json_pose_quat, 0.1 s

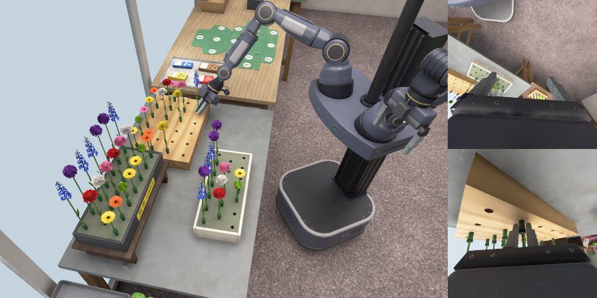R 647 -368 819, 66 14 -74, -21 98 0, 14. L 300 369 1235, 19 0 -98, 0 100 0, 110. Base. Camera 988 795 1914, -25 -61 -75, -93 37 1
{"right": {"position": [0.647, -0.368, 0.819], "rotation": [0.358, -0.098, 0.928, 0.037], "gripper": 0.014}, "left": {"position": [0.300, 0.369, 1.235], "rotation": [0.094, 0.000, 0.996, 0.000], "gripper": 0.110}, "base": [0.000, 0.000, 0.000]}

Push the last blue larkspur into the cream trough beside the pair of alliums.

{"right": {"position": [0.647, -0.367, 0.821], "gripper": 0.013}}
